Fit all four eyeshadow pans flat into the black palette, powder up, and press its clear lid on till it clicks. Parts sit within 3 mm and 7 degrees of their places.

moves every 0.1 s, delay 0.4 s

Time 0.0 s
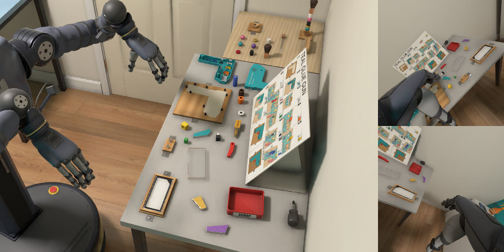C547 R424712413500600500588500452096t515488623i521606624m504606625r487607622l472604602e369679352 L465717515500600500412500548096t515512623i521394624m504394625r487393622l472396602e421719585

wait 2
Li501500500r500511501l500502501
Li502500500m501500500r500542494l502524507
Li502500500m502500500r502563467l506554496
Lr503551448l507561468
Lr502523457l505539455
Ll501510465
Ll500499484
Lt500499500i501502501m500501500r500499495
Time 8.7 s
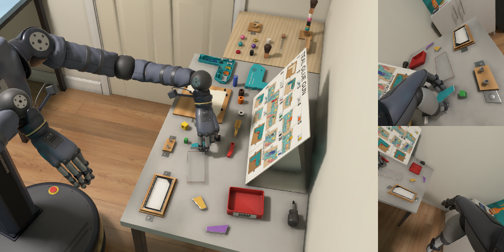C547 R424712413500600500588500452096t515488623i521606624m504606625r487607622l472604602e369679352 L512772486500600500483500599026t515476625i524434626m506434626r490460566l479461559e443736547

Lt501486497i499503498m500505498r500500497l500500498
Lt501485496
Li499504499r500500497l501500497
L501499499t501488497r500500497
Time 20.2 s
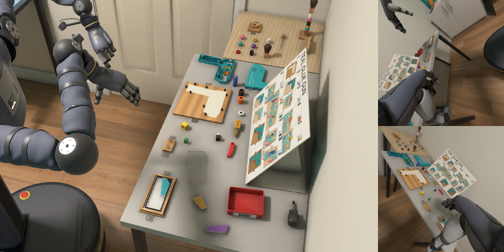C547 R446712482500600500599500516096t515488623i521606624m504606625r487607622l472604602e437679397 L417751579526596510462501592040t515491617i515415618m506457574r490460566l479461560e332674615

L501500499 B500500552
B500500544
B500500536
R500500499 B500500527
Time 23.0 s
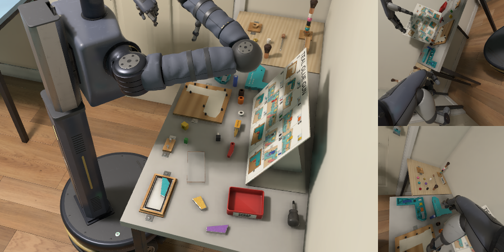C547 R521713568500600500587500550096t515488623i521606624m504606625r487607622l472604602e541679487 L461751649520596518432501573040t515491617i515415618m506457574r490460566l479461560e362674651

B501500496
B500500490
B500500481
B500500473
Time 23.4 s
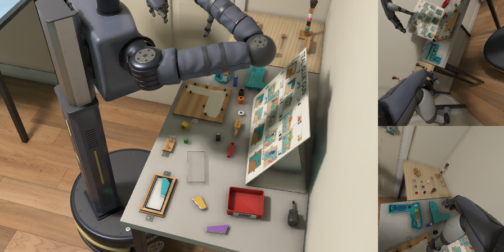C547 R530713573500600500587500550096t515488623i521606624m504606625r487607622l472604602e552679494 L470751654520596518432500573040t515491617i515415618m506457574r490460566l479461560e372674657

B500500465
R500500498 B500500458
L500499499500501500500 B500500451
L501500499 B500500445
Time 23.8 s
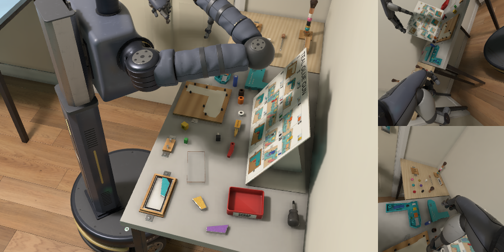C547 R531712569500600500589500546096t515488623i521606624m504606625r487607622l472604602e551679490 L474751652521596518435501576040t515491617i515415618m506457574r490460566l479461560e376674659

B500500439
B500500434
R500499499 B500500429
L500499499 B500500425
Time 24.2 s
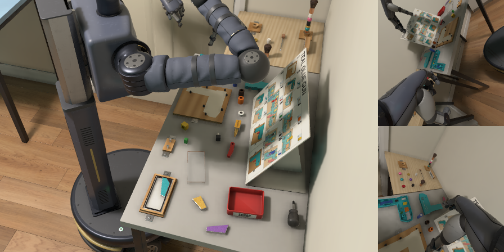C547 R534712557500600500593500536096t515488623i521606624m504606625r487607622l472604602e545679475 L487751646523596515444501583040t515491617i515415618m506457574r490460566l479461560e392674664

B500500422
B500500419
B500500417
B500500416
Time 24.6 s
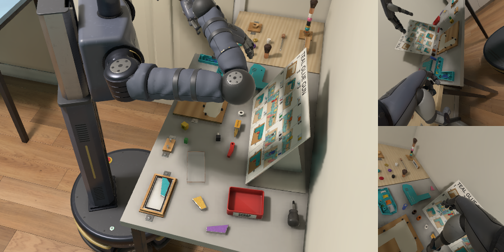C547 R538712533500600500599500515096t515488623i521606624m504606625r487607622l472604602e532679454 L511751630526596509464501593040t515491617i515415618m506457574r490460566l479461560e418675668

R499500499 B500500415
B500500415
B500500417
R500500500 B500500419
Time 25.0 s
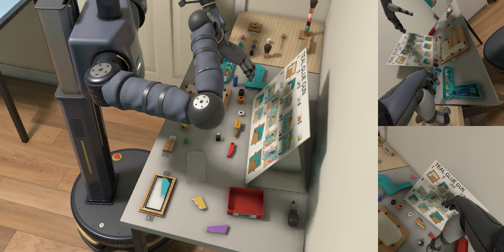C547 R536712509500600500600500494096t515488623i521606624m504606625r487607622l472604602e511679431 L530751610527596504484501599040t515491617i515415618m506457574r490460566l479461560e451675667

B500500422
B500500425
B500500429
B500500434
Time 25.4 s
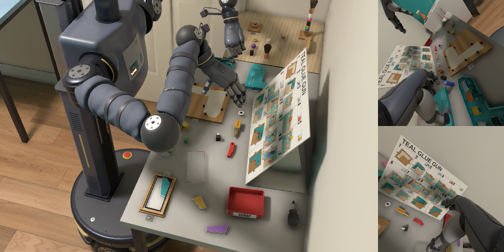C547 R527712483500600500595500469096t515488623i521606624m504606625r487607622l472604602e483679413 L547751582527596497509501600040t515491617i515415618m506457574r490460566l479461560e484675656

B500500440
B500500446
B500500452
R500500501 L500500501 B500500459
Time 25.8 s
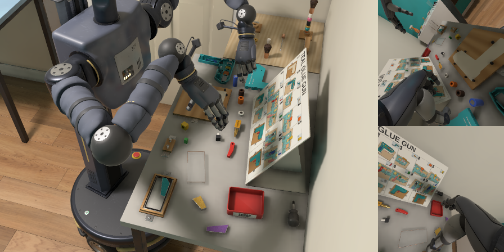C547 R513712462500600500586500449096t515488623i521606624m504606625r487607622l472604602e455679404 L555751554526596491531501595040t515491617i515415618m506457574r490460566l479461560e511675640

B500500467
B500500474
R501499501 L500500501 B500500482
B500500490
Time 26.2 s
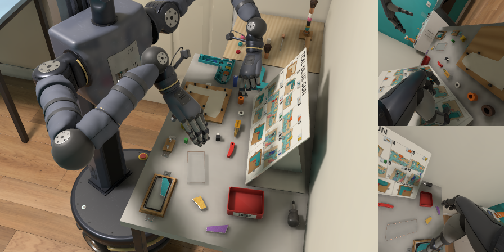C547 R499712447500600500575500434096t515488623i521606624m504606625r487607622l472604602e434679401 L557751531524596486548501588040t515491617i515415618m506457574r490460566l479461560e528675625

L500500501
hold
hold
R500500500
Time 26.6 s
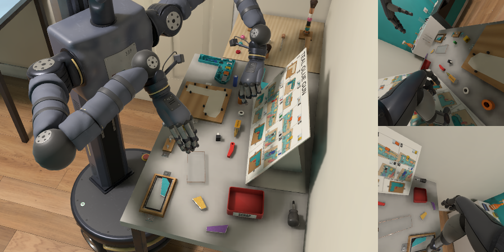C547 R494712443500600500570500429096t515488623i521606624m504606625r487607622l472604602e423679401 L557751522523596485554500584040t515491617i515415618m506457574r490460566l479461560e535675617

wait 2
L501499514500499500500
L503499530499498500500
L504498546499496500500
L506498556499495501500
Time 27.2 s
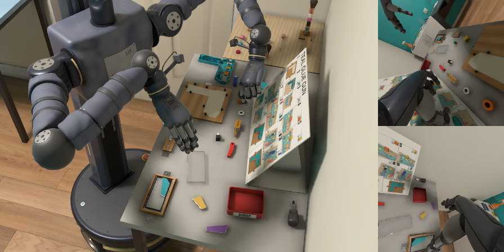C547 R494712443500600500570500429096t515488623i521606624m504606625r487607622l472604602e423679401 L557751522523596485554501584040t515491617i515415618m506457574r490460566l479461560e536675616

L511498561500496501500e463492521
L517498560501498501500e469506520
L526499557502500502500e483513514
L534499552502501503500
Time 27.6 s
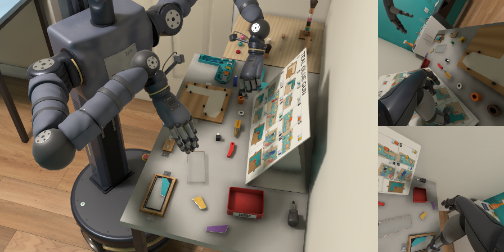C547 R494712443500600500570500429096t515488623i521606624m504606625r487607622l472604602e423679401 L558751530523596484552501585040t515491617i515415618m506457574r490460566l479461560e528667620

L544498543503503502500
L552498532503504501500
L558498515
L561499499502501500500
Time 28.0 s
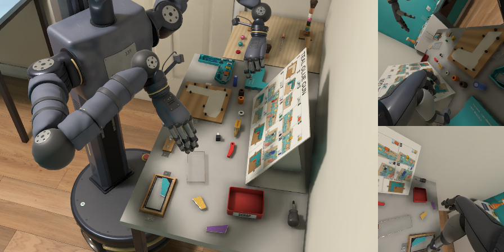C547 R494712443500600500570500429096t515488623i521606624m504606625r487607622l472604602e423679401 L566749558522596485548503588040t515491617i515415618m506457574r490460566l479461560e515668629

L561500486501501498500
L558502478500500497500
L551510478
L541519481500499498500
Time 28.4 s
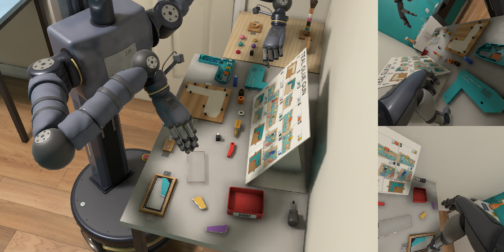C547 R494712443500600500570500429096t515488623i521606624m504606625r487607622l472604602e423679401 L583748572520597486551502586040t515491617i515415618m506457574r490460566l479461560e524676626

L523526488
L508526495
L500517500
L499506500
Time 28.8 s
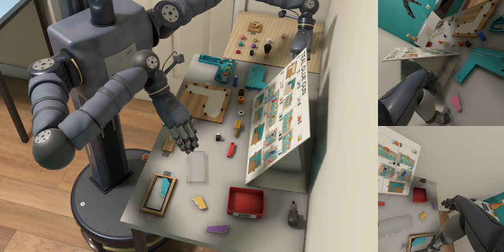C547 R494712443500600500570500429096t515488623i521606624m504606625r487607622l472604602e423679401 L611750565522596485552501585040t515491617i515415618m506457574r490460566l479461560e542693613

hold
hold
hold
hold
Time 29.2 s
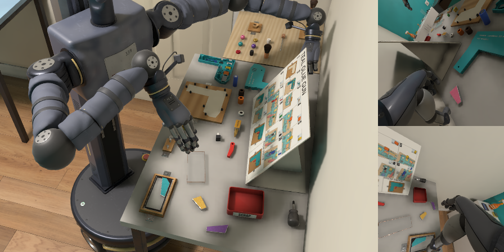C547 R494712443500600500570500429096t515488623i521606624m504606625r487607622l472604602e423679401 L617759562523596485551501586040t515491617i515415618m506457574r490460566l479461560e547700606

L501513499500499500500t500496493i500504493
L502526498t500498500i500501500m500500499r500500499l500500499
L502532498500499500500t500499498i500502496m499500500
L501530499t500499500i500501500m499500500
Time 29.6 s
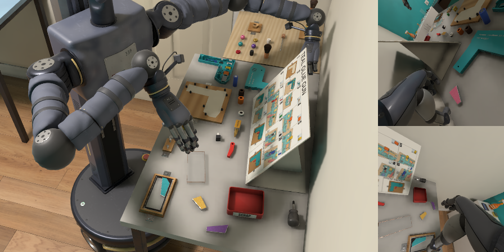C547 R494712443500600500570500429096t515488623i521606624m504606625r487607622l472604602e423679401 L617759562523596486551500586040t515491617i515415618m506457574r490460566l479461560e547700606

L500525500i500502498m500500499
L499517500t500499498i500499500m501500500
L499510500t499500500i500500499m501500499
L499508500r500500499l500500499
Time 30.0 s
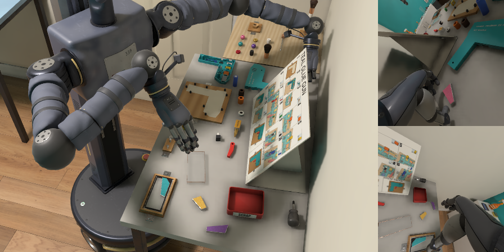C547 R494712443500600500570500429096t515488623i521606624m504606625r487607622l472604602e423679401 L617770561523596486550501586037t516489614i515418614m506457574r490460566l479461559e548703604

Lt500499500m500500499
Li500501500m500500499r500499499
hold
Li500501500m500500499
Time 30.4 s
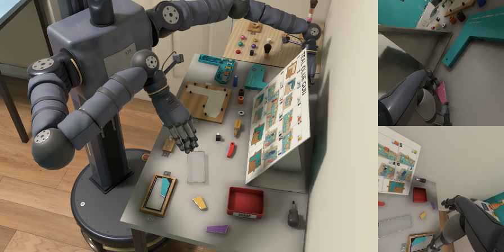C547 R493712443500600500570500429096t515488623i521606624m504606625r487607622l472604602e423679401 L617775562524596486550500587035t515488612i515419613m506457574r490460566l479461559e548706602

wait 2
L500507499t501496500i501504499r499500499l501500499
L500508499t501493500i501507499m500500497r499500497l501499498
L501507500t501492499i501508498l501499497
Lt502492499m500500497r500500497
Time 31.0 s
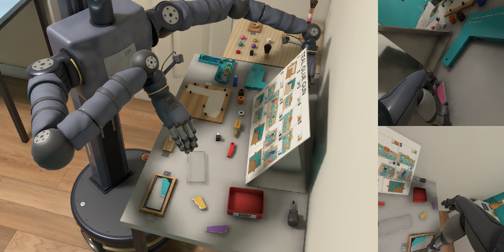C547 R493712443500600500570500429096t515488623i521606624m504606625r487607622l472604602e423679401 L617775562524596486550500587036t514488611i515419612m506456572r491459564l478461558e548707603

Lm500500497r500500497l500500498
Lt502495499i500503499m500500497l500500498
Lm500500497r500499497l500500498
hold
L500504499t502493497i501506497m500499497r500499498l500499498
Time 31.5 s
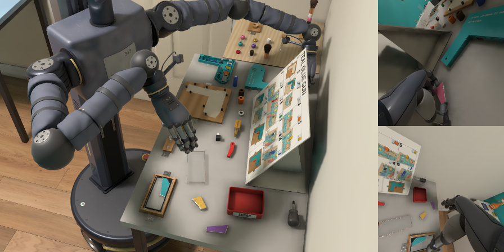C547 R493712443500600500570500429096t515488623i521606624m504606625r487607622l472604602e423679401 L617776562524596486550500587028t513484610i516425610m506456569r490459561l479460555e548707602

hold
Lr500499498
hold
R500498499500499500500 L499500500
R499487494500495500500e486486499 L500487500500501500500t501496499i500503499r500499499l500499499
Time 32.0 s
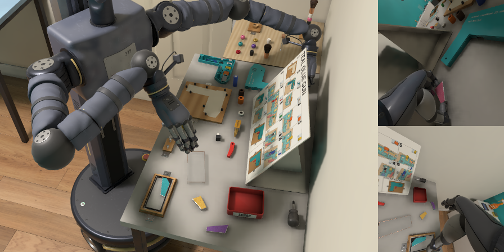C547 R493712443500600500570500429096t515488623i521606624m504606625r487607622l472604602e423679401 L617776561524596486550500587027t514482608i516425608m506456564r490458557l478459552e548707602

R497473489500490500500e476480498 L500470500500502500500t501497499r500499500l500499500
R494457482500484500500e470483497 L497451500500506500500i500502499m500500501r500500501l501500501
R493447477500481500500 L490442501499510500500t500498500m500500502r500501502
R493442474500480500500 L472450500495512500500m500500503r500501502l501501502
